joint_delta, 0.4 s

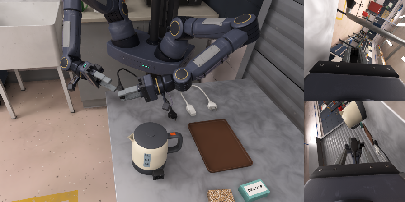R joints -13 60 -9 88 96 70 147, 548 105 128, 13 99 -2, -43 4 -90, 49. L joints 58 53 56 100 29 26 -3, 572 175 121, 54 -79 -29, 43 -4 90, 22. Torso joints 504. Camera 1094 533 648, -69 -32 -66, -46 89 5

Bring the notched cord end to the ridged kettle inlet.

R476521506476523484506495 L499499499499500501501478
